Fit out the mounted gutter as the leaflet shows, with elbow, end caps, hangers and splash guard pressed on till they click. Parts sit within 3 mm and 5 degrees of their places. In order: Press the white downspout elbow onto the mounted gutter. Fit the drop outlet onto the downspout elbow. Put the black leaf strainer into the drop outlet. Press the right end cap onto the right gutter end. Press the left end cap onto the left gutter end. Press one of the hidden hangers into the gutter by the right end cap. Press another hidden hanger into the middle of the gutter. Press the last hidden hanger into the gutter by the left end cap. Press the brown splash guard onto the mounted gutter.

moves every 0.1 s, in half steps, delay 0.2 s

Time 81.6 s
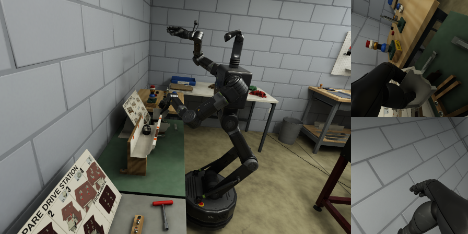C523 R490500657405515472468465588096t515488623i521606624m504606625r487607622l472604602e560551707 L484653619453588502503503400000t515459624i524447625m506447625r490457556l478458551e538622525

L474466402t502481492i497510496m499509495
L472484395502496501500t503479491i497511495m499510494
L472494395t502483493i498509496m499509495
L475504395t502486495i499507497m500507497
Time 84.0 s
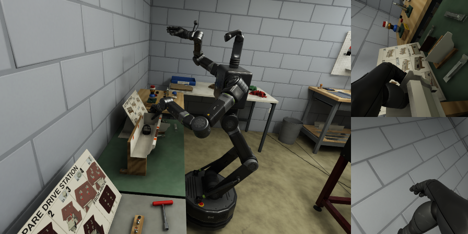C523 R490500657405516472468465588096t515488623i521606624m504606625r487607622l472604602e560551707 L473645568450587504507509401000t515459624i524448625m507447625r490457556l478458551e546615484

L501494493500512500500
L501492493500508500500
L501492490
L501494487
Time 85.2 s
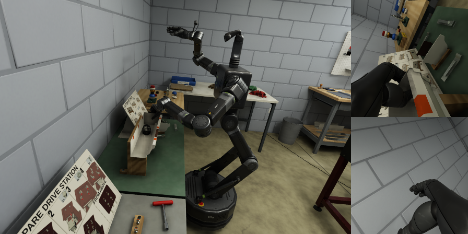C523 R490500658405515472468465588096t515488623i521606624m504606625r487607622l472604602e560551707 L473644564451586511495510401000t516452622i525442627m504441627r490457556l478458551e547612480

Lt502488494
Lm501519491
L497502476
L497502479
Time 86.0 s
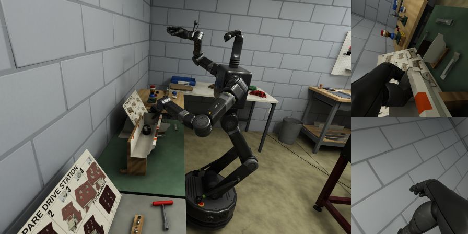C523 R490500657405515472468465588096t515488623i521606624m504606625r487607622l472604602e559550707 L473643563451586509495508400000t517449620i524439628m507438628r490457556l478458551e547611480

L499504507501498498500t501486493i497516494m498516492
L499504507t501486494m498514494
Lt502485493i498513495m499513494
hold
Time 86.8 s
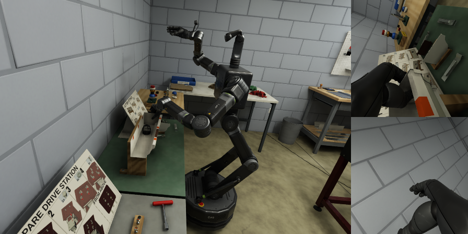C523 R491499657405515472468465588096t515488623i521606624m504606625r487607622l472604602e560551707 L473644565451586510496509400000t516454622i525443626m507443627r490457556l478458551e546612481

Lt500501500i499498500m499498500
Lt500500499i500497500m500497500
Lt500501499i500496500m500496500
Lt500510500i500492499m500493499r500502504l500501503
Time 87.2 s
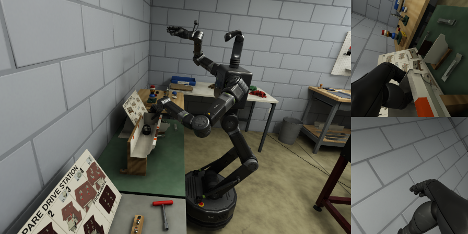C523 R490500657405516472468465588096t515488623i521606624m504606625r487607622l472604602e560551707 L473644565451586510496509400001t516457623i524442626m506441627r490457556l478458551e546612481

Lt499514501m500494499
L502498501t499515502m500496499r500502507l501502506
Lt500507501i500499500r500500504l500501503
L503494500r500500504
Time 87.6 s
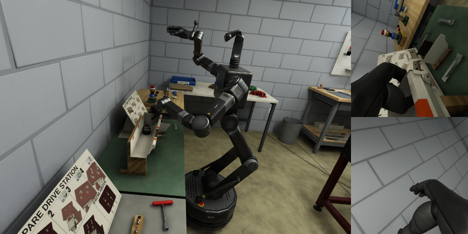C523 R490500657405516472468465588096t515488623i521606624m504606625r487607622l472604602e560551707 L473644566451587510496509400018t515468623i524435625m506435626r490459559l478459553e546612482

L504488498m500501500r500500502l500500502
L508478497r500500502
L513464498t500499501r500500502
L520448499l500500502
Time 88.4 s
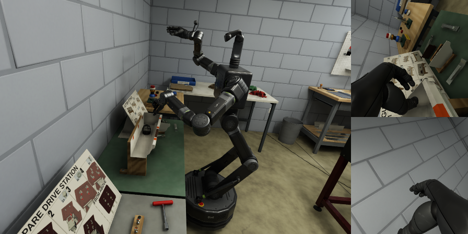C523 R490500657405515472468465588096t515488623i521606624m504606625r487607622l472604602e560551707 L477632566451586510496509400022t515472625i524434626m506435626r490459566l478460559e545609479

L539486556500502500500
L544528574
L543556575497500503500
L539570571496500505500
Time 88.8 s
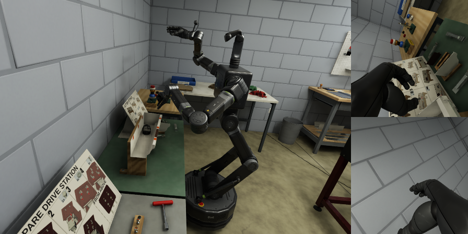C523 R490500657405516472468465588096t515488623i521606624m504606625r487607622l472604602e560551707 L484624574451586510495509401026t515474625i524432626m506433626r490460566l479461560e542607481

L534576564496500505500
L528580559496498505500
L523586555496498505500
L517590550495498506500
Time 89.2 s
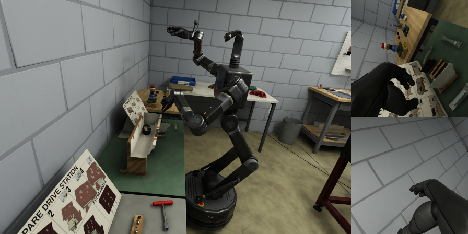C523 R490500657405516472468465588096t515488623i521606624m504606625r487607622l472604602e560551707 L491639589449585508495506400026t515474625i524432626m506433626r490460566l479461560e542616491

L510594546493498508500
L504582535495498506500
L501560523496498505500
L504534511
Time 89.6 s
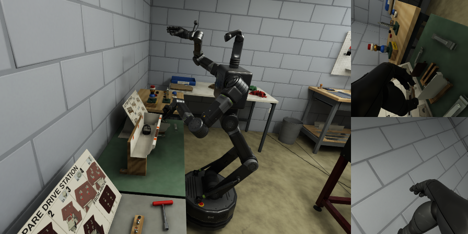C523 R490500657405516472468465588096t515488623i521606624m504606625r487607622l472604602e560551707 L494658599445584503497501400026t515474625i524432626m506433626r490460566l479461560e546625502

L502512504
hold
hold
hold
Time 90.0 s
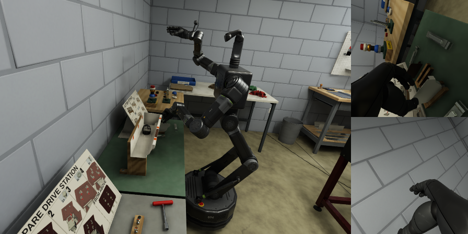C523 R490500657405515472468465588096t515488623i521606624m504606625r487607622l472604602e560551707 L494665602444583501498500400026t515474625i524432626m506433626r490460566l479461560e549629506

L494512498
L489526498497502500500
L484542497
L481546497
L483544498
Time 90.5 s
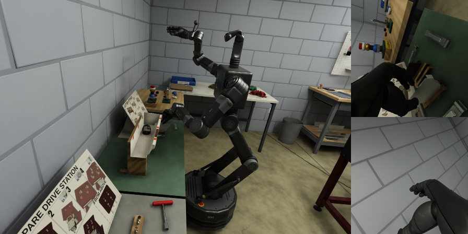C523 R491500657405515472468465588096t515488623i521606624m504606625r487607622l472604602e560551707 L493668602444583501497499400026t515474625i524432626m506433626r490460566l479461560e548629507

L486534498
L491522498
L497512497
L498504499
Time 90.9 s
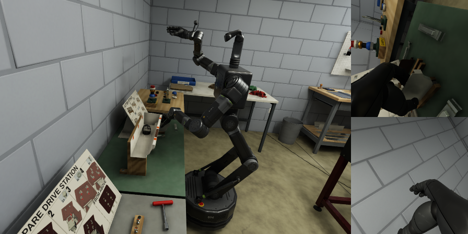C523 R490500657405516472468465588096t515488623i521606624m504606625r487607622l472604602e560551707 L489677602444583501497499400026t515474625i524432626m506433626r490460566l479461560e548629509

hold
hold
Lt500496500i500503500m500504500
Lt500494500i500505500m500506500
Lt500494500i500506500
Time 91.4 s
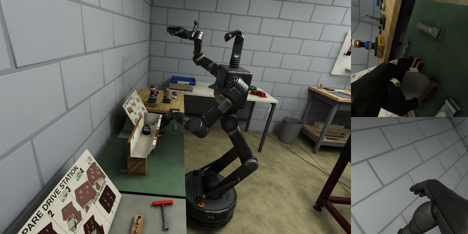C523 R491500657405515472468465588096t515488623i521606624m504606625r487607622l472604602e560551707 L488678602444583501497499400026t515474625i524432626m506433626r490460566l479461560e548629509

Lt500495500i500506500m500506500
Lt500495500i500506500m500506500
Lt500495500i500506500m500506500
Lt500495500i500506500m500506500
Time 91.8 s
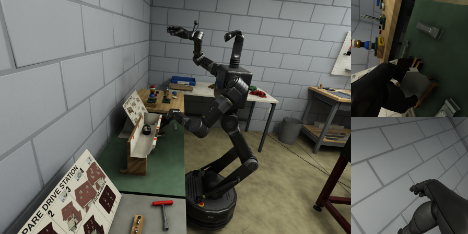C523 R490500657405515472468465588096t515488623i521606624m504606625r487607622l472604602e560551707 L488678602444583501497499400014t515468625i524438626m506439626r490460566l479461560e548629509

Lt500495500i500506500m500506500
Lt500495500i500506500
Lt500495500m500501499
Lt500492497i499504498m500504497r500500499l500500499
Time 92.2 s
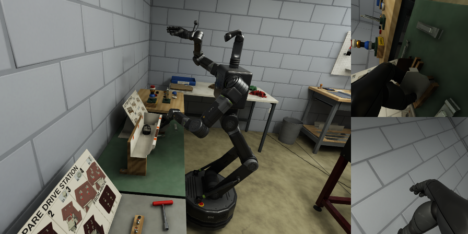C523 R490500657405515472468465588096t515488623i521606624m504606625r487607622l472604602e560551707 L488678602444583501497499400001t515462625i524445626m506446626r490460566l479461560e548629509

Lt501483493i498508496m500508495r500500497l500500498
L501498498t502477489i497511494m499512493l501500497
L501492498m499511494r500500497
L501486498i496512495m499512494r500500497l501499497
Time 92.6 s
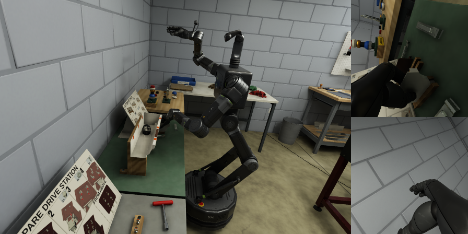C523 R490500657405515472468465588096t515488623i521606624m504606625r487607622l472604602e560551707 L488678602444583501497499400000t515460625i524448626m506448625r490460565l479461559e548629509

L501470498r500500497
L501458498r500500497l500500498
L500458497r500500497l500500498
L500468497
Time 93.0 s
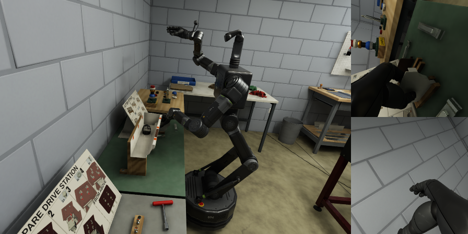C523 R490500657405515472468465588096t515488623i521606624m504606625r487607622l472604602e560551707 L488676602444583501497499400000t516459624i523448625m509449625r490460561l479460555e548629509

L501482498t502478490r500499498l500499498
hold
hold
L506492487i498511495r499499498l500499499
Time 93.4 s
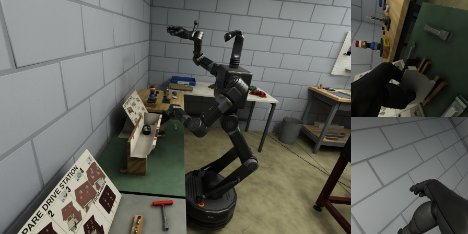C523 R490500657405515472468465588096t515488623i521606624m504606625r487607622l472604602e560551707 L488670601444583501497499400000t516460624i523448625m509449625r491460559l479460553e546627508

L515488471500502497500
L526480443501502493500
L535472421502502491500i497510496r500498499l500499499
L542468407502504491500
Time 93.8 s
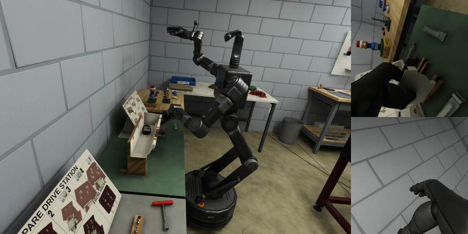C523 R490500657405515472468465588096t515488623i521606624m504606625r487607622l472604602e560551707 L490668598445584501496499400000t516460624i524448625m509449625r490459557l478459552e547627505

L545466404502504491500
L546464402502504491500
L545464404502504491500
L546466402502504491500
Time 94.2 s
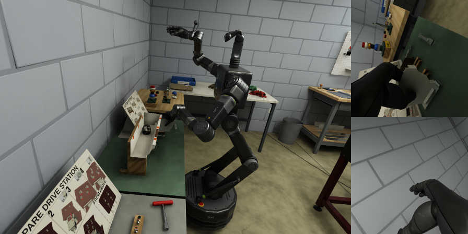C523 R490500657405515472468465588096t515488623i521606624m504606625r487607622l472604602e560551707 L499662579450587504494501400000t516459624i523448626m509449625r490457556l478458551e552622486

L548466401501504493500
L549466402501504493500
L548466401502504491500
L546468402504504493500
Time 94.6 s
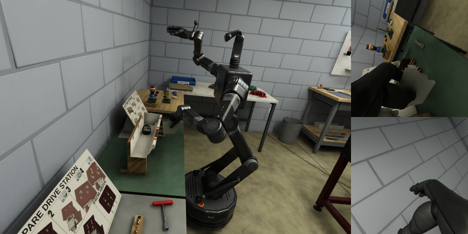C523 R490500657405515472468465588096t515488623i521606624m504606625r487607622l472604602e560551707 L509655559455589506491502400000t516459624i523448626m509449625r490457556l478458551e561610467

L546468402502504494500
L548468403502504494500
L548468403501504493500
L548470403501504493500
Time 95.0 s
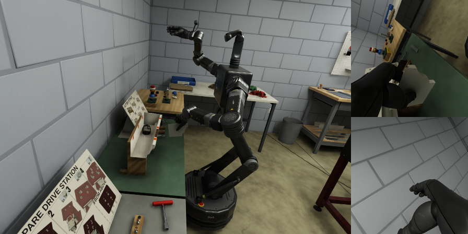C523 R491499657405515472468465588096t515488623i521606624m504606625r487607622l472604602e560551707 L519648539459591509488505401000t516459624i523447626m509449625r490457556l478458551e575592451

L548470403502504494500
L546470402502504494500
L542472404501504496500
L542472404503504497500t503478491m496512494
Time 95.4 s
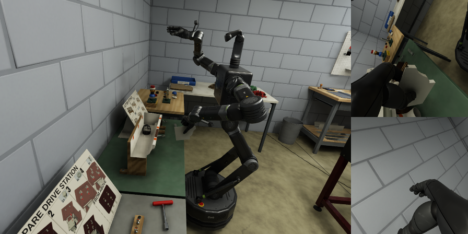C523 R491499657405515472468465588096t515488623i521606624m504606625r487607622l472604602e560551707 L530642519463592512486507401000t516459624i523447626m509449625r490457556l478458551e591568444

L541470402503504497500
L538470403503504497500m499510495
L535472400503506497500i498512495m504504498
L529474398
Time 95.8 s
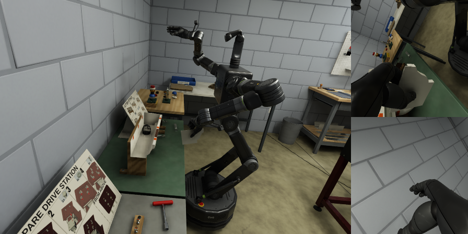C523 R491499657405515472468465588096t515488623i521606624m504606625r487607622l472604602e560551707 L539636499466593514483509402000t516460624i523447626m502451625r490457556l478458551e604549445

L522478397501504498500t502478490m499509495e542500507
L512480393502504501500t501479491m498511494e524510503
L498484394500506503500e503512497
L472492401499504504500m500510495e475524489
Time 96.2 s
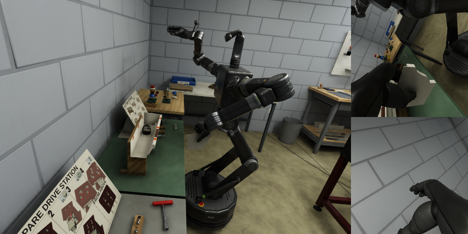C523 R491499657405515472468465588096t515488623i521606624m504606625r487607622l472604602e560551707 L545631477466593517481511402000t516459624i524447626m506448626r490457556l478458551e614543448

L446498413499504507500m502508496e459540483
L422508431501502508500
L406514452499502510500
L396520473496500510500m500510494
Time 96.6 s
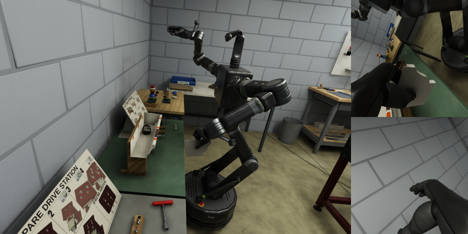C523 R491499657405515472468465588096t515488623i521606624m504606625r487607622l472604602e560551707 L539629457463591518477510403000t516459624i524447626m505448626r490457556l478458551e611548446

L391520487496500510500
L391522497496500510500
L390524504496498510500
L389524509496498510500m498511494
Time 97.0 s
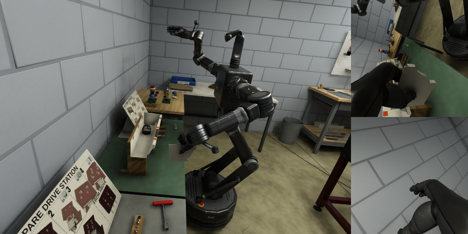C523 R491499656405516472468465588096t515488623i521606624m504606625r487607622l472604602e560551707 L518634451457588518476508403000t516459624i524447626m507449625r490457556l478458551e597561443

L390524513496498510500
L393524518498498509500
L394524521498498509500
L394524521496498510500
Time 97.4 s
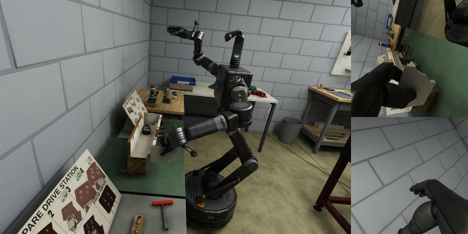C523 R491499656405516472468465588096t515488623i521606624m504606625r487607622l472604602e560551707 L495639452451585517476505403000t517459624i524447626m508449625r490457556l478458551e580576446

L398524519496498510500
L422518516
L446510513498498506500
L473502506
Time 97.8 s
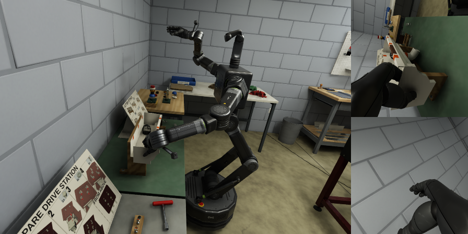C523 R490499657405516472468465588096t515488623i521606624m504606625r487607622l472604602e560551707 L474644455446583516477503403000t517459624i524447626m509449625r490457556l478458551e560586455

L493498502499500502500
hold
L502498501i498511496m496512494
hold
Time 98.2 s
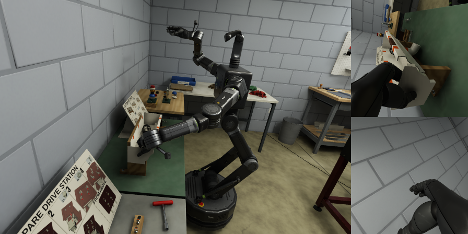C523 R490500657405516472468465588096t515488623i521606624m504606625r487607622l472604602e560551707 L468645456444582515477502403000t517459624i524447626m509449625r490457556l478458551e551587461

Lt500479491m499510495
L502496504500502500500i497510496m504503499
L502496510502504501500t501478490m503504498
L501496517503508500500i496509496m500510495
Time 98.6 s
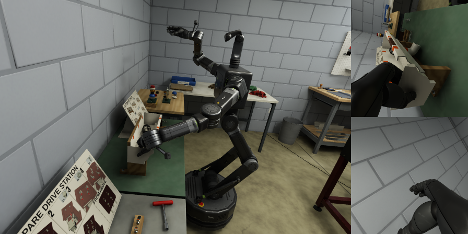C523 R490500657405516472468465588096t515488623i521606624m504606625r487607622l472604602e560551707 L468646456444582515477502403000t516459624i525448626m504449626r490457556l478458551e551587462

L500496524504514498500t500479491m499513493
L502496525504514498500
L501496523t500480491i497511495
L504496514i497512495m500510494
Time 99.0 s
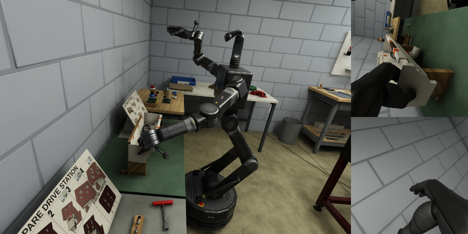C523 R490499657405516472468465588096t515488623i521606624m504606625r487607622l472604602e560551707 L468645460446582521470504405000t516458624i525447626m506448626r490457556l478458551e548588464

L508496507
L509496505502496501500e520494480
L506496505502492501500
L505498507500488500500
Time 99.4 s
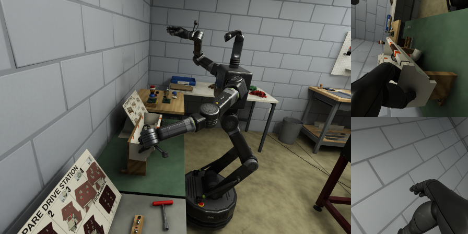C523 R490500657405516472468465588096t515488623i521606624m504606625r487607622l472604602e560551707 L469645463447582522469505405000t516458624i525447626m506448626r490457556l478458551e549588463

L505498510500486500500
L505496510500486500500
L503492508500488500500
L502492507500492500500
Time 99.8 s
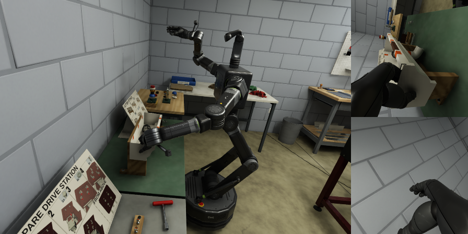C523 R490500657405516472468465588096t515488623i521606624m504606625r487607622l472604602e560551707 L469645464445581518477505403000t516458624i525447626m506448626r490457556l478458551e555587458

L501492508
L501494514
L503496518
L503496524
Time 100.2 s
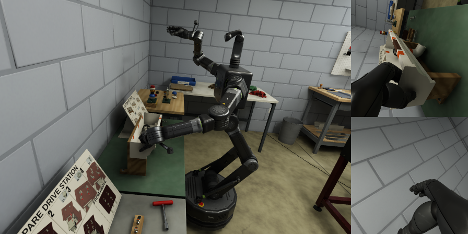C523 R490499657405516472468465588096t515488623i521606624m504606625r487607622l472604602e560551707 L469644465444582515482505402000t516459624i525447626m506449626r490457556l478458551e559586456

L503496530i497509496m499507496
L502496534
L503496540t500475490i498506498m500504498
L501498541i498504498m501501499
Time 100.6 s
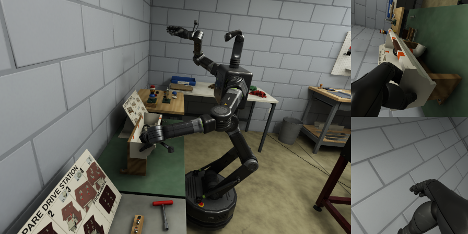C523 R490499656405516472468465588096t515488623i521606624m504606625r487607622l472604602e560551707 L470644466444582513483504402000t516463625i524451624m505452624r490457556l478458551e561586455

L498498541506504500500t503471488i498506497m500506496
L497500540507504501500
L497500540508506499500t503468488m499504498
L497502537508506499500
